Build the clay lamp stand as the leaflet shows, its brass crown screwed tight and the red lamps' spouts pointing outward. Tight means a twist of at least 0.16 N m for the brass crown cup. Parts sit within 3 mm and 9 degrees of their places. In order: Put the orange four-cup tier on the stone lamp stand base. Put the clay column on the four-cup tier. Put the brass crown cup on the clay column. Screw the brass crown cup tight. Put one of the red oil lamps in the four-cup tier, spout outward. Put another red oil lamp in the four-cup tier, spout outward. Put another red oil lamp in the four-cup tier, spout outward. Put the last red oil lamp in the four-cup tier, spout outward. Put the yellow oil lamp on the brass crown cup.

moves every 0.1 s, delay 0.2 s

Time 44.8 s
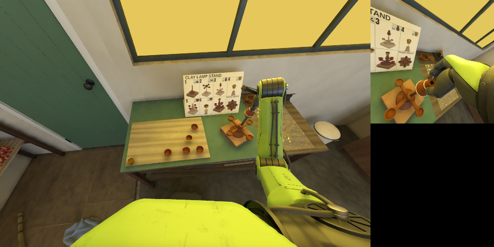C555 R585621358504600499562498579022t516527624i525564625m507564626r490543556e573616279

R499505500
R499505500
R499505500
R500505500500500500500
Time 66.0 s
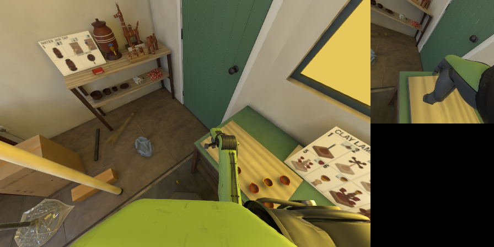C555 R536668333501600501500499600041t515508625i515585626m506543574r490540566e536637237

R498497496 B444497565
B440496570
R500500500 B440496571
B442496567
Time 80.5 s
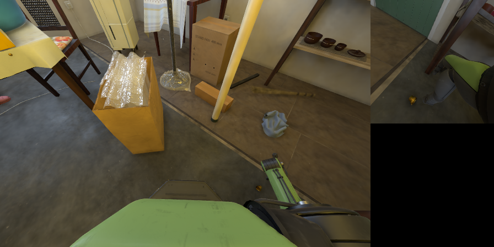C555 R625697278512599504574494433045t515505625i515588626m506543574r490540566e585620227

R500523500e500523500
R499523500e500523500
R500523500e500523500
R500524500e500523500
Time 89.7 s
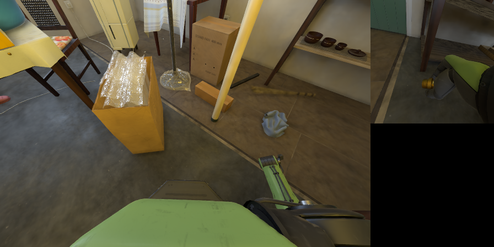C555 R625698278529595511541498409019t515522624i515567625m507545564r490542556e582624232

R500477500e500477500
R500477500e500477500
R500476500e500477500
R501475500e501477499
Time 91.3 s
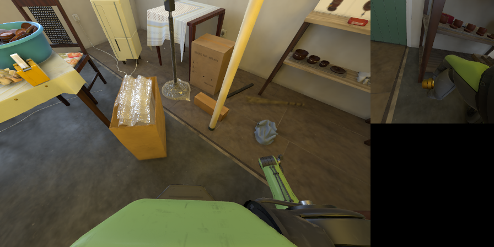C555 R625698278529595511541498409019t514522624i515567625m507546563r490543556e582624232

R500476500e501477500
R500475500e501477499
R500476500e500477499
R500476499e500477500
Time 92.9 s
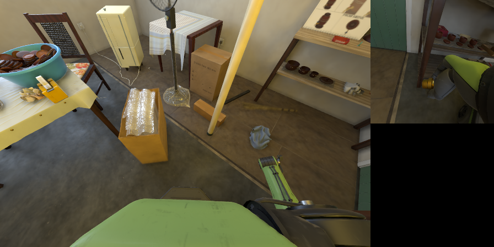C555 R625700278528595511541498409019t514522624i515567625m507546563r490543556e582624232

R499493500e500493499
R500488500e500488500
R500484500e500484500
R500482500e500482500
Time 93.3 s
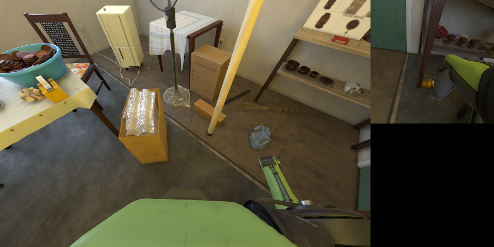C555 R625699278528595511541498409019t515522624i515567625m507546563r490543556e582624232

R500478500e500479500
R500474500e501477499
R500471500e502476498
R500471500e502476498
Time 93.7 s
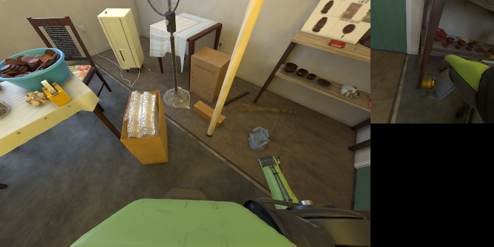C555 R625699278528595511541498409019t515522624i515567625m507546563r490543556e582624232

R500474500e501477499
R500476499e500477499
R500477500e500477500
R500477500e500477500
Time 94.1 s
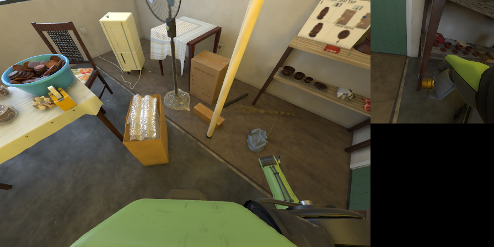C555 R625698278529595511541498409019t515522624i515567625m507546563r490543556e582624232

R500475500e501477499
R500474500e501477499
R500475500e501477499
R500477499e500477500
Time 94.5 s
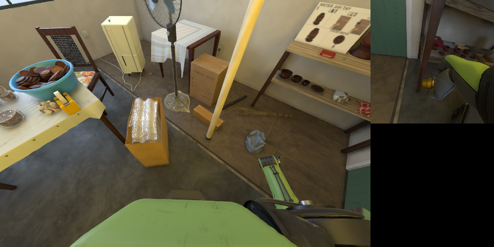C555 R625698278529595511541498409019t515522624i515567625m507546563r490543556e582624232

R500477500e500478500
R500476500e500477500
R500476500e500477500
R500476500e500477499
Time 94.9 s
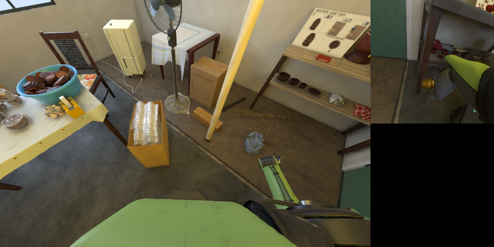C555 R625698278529595511541498409019t515522624i515567625m507546563r490543556e582624232

R500476500e500477499
R500475500e501477499
R500476500e500477499
R500475499e501477499
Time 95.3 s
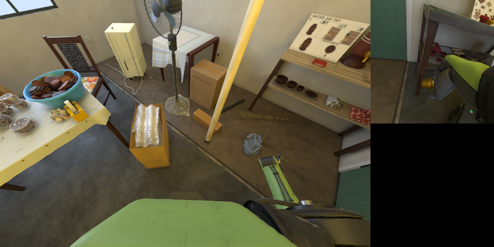C555 R625698278529595511541498409019t515522624i515567625m507546563r490543556e582623232

R500475499e500477499
R500476500e500477499
R500476500e500477500
R500476500e500477500
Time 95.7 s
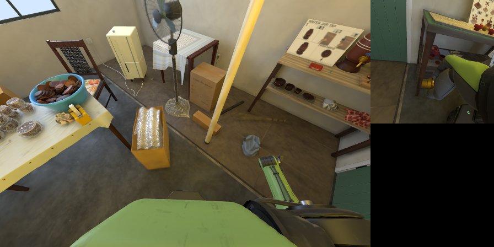C555 R625698278529595511541498409019t515522624i515567625m507546563r490543556e582623232

R500476500e500477500
R500477500e500477500
R500480500e499478501
R499483500e499480501
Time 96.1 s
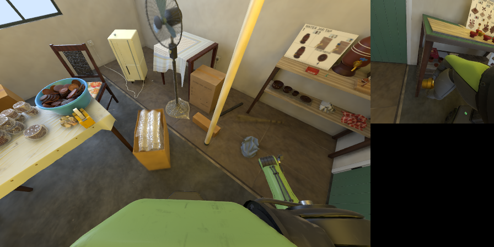C555 R625698278529595511541498409019t515522624i515567625m507546563r490543556e582624232

R499487500e499486500
R500492500e500492500
hold
hold
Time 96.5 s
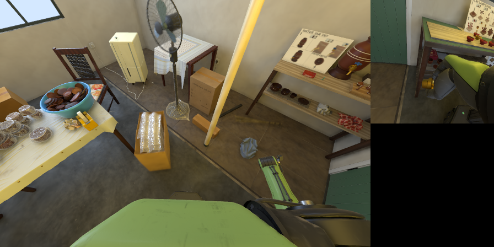C555 R625700278528595511541498409019t515522624i515567625m507546563r490543556e582624232

R499499500
Rt500512498
hold
R500498500
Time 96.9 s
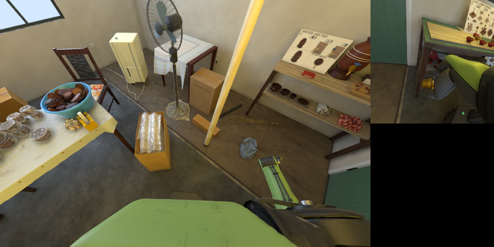C555 R625700278528595511541498409019t515522624i515567625m507546563r490543556e582624232

R500492500500498499500
R500485500499496499500
R497476502498492499500
R492471505497487501500
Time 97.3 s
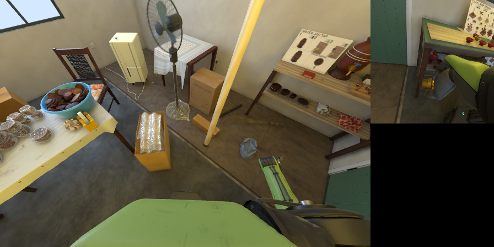C555 R625698278528595511542498409019t514522624i515567625m507546563r490543556e582624232

R484477511496479506500
R477489517495473511500
R473498521494470513500
R471503523494469513500
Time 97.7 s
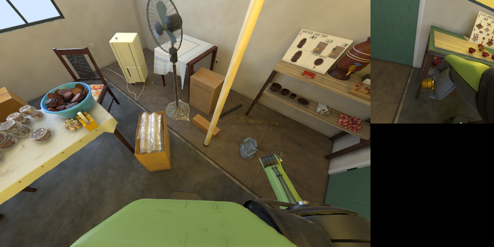C555 R622689280523596512559496419019t514522624i515567625m507546563r490543556e585621226

R470504523495468513500
R470504522495467511500
R471504521496467510500
R471504521496466509500
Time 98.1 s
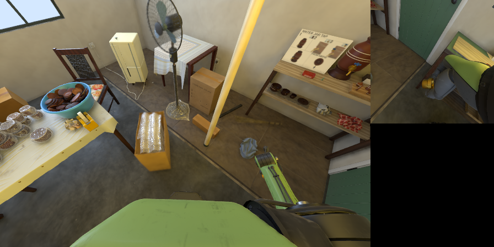C555 R610689289499600509588505453019t514522624i515567625m507546563r490543556e583623225

R471503522497466507500
R470502522498466506500
R471501521498466504500
R472500521499465502500
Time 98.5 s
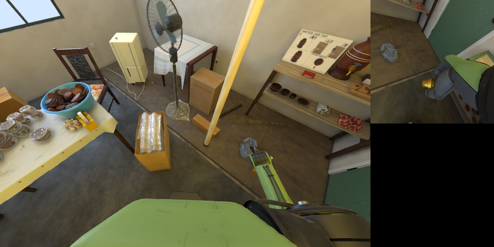C555 R597691298484599499599516499019t514522624i515567625m507546563r490543556e578626225

R473499521500465501500
R474498521500465499500
R475497521501465497500
R475495522502466495500
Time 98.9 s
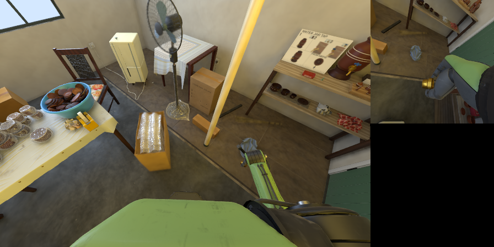C555 R586691306484598488586520547019t514522624i515567625m507546563r490543556e573629226

R476494523503466494500
R477493523504467492500
R478492523505467490500
R479491524506468488500
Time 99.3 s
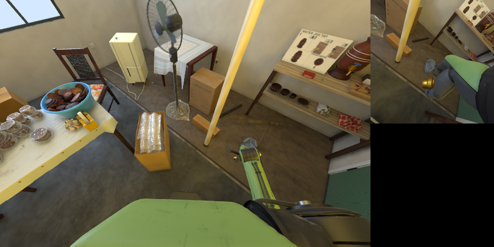C555 R577689316498599485554514583019t514522624i515567625m507546563r490543556e567631228

R480489525507469487500
R480487525508470485500
R481485526508471483500
R482484526509472481500
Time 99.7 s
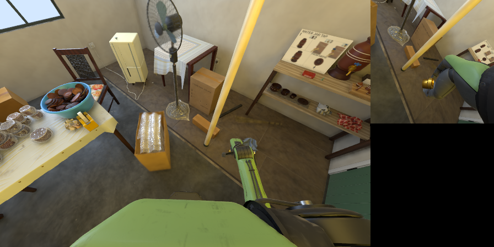C555 R569685327519598497511501599019t514522624i515567625m507546563r490543556e560634231

R483482527510473480500
R483480526511475479500
R485480524510479480500
R488482519509484483500
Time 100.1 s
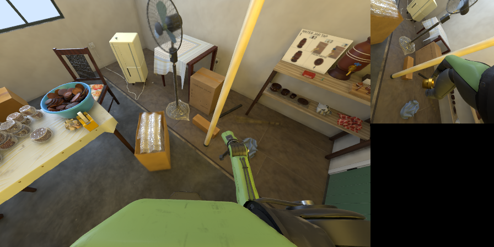C555 R563678339541589521469491595019t514522624i515567625m507546563r490543556e553635233

R491486514507489487500t502512497i502489498
R493491509505492491500
R496495505503496495500
hold
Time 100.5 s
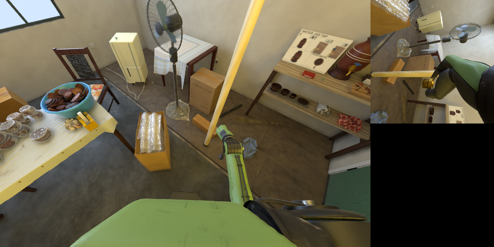C555 R559670348553573543444491583019t515522624i515567625m507546563r490543556e548636236

hold
hold
B500500498
B500500489
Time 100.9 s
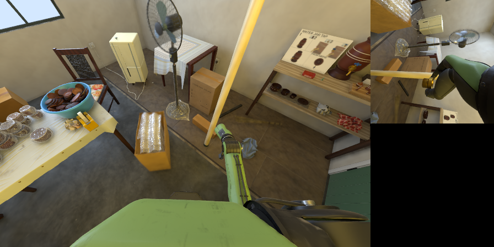C555 R558669350555569547441492580019t516523624i515568626m507546563r490543556e547636236

B499500476
R501500499 B499500462
B500500449
B500500439
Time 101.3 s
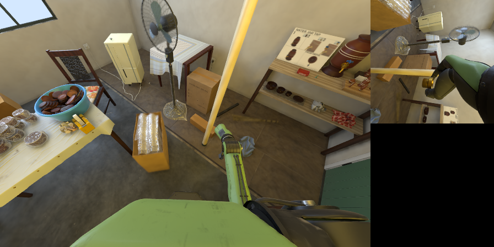C555 R558669350555569547441492580019t516523624i515568626m507546563r490543556e547636236

B499500432
R500499499 B499500427
B499500423
R501499499 B499500423
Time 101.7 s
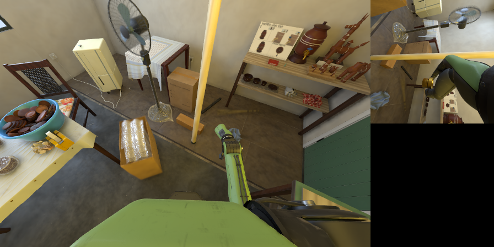C555 R558669349555569547441492581019t516523624i515568626m507546563r490543556e547636237

B499500425
Rt499511498i501487497 B499500429
B499500436
B499500445
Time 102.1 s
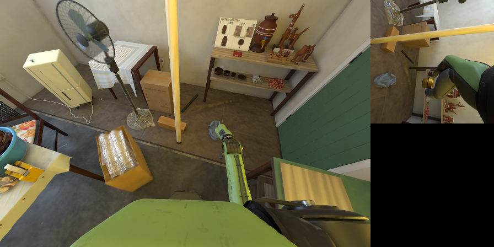C555 R558669349555569547441492581019t516523624i515568626m507546563r490543556e547636237

B499500456
R499500501 B499500469
B499500483
B500500493
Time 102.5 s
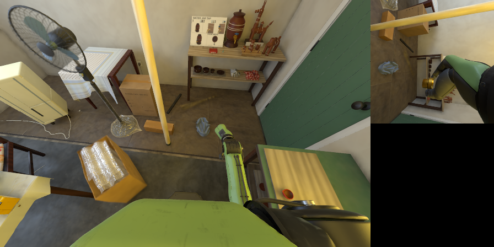C555 R558669349555569547441492581019t515522624i515567626m507546563r490543556e547636236

R499499500 B502500492
B506499483
B510499473
B514499466
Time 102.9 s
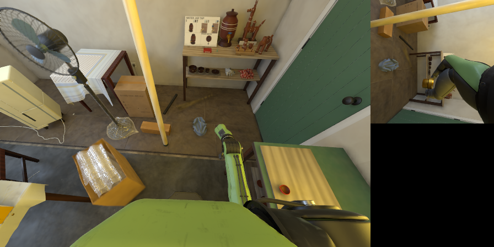C555 R558668350555569547441492580019t515522624i515567626m507546563r490543556e547636236

R501501501 B517499459
B519499451
R501500500 B522499443
B524498436
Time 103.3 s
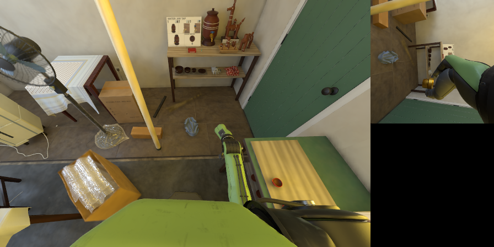C555 R558669350555569547441492580019t515522624i515567626m507546563r490543556e547636236

B526498431
B527498429
B529498425
B530498423
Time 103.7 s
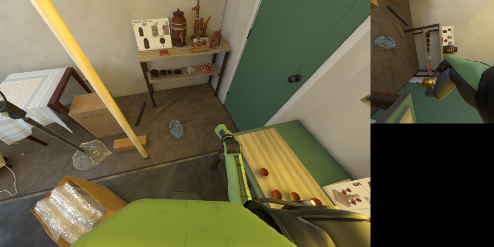C555 R558669350555569547441492581019t515522624i515567626m507546563r490543556e547636236

B529498422
B529498423
R501499499 B528498424
B527498427
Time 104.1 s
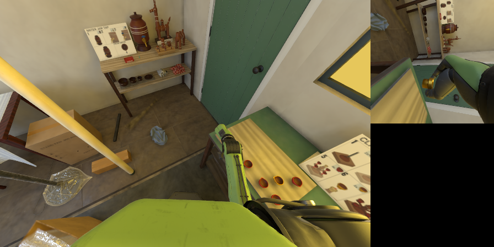C555 R558669349555569547441492581019t515522624i515567626m507546563r490543556e547636236

B525498431
B524499437
B522499443
B519499449
